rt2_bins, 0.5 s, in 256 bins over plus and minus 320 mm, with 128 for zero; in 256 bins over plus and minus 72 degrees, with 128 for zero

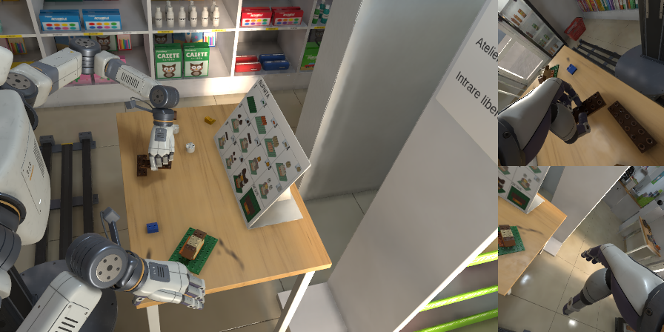R 390 -345 267, 0 0 -100, 100 0 0, 96, tips 15 -12 123, 21 106 124, 4 106 125, -13 107 122, -28 104 102. L 417 198 63, 0 0 -100, 24 97 0, 8, tips 18 -31 107, 18 -62 109, 7 -45 63, -10 -43 56, -22 -42 51. Base. Camera 364 -708 1035, 26 64 -72, 96 -25 12

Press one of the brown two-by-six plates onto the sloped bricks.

0 128 128 128 128 128 128 0 128 128 128 128 128 128 128 128 128 128 128 128 128 128 128 140 80 132 128 128 174 255 128 128 128 128 128 128 128 128 128 128 128 128 128 128 128 128 128 128
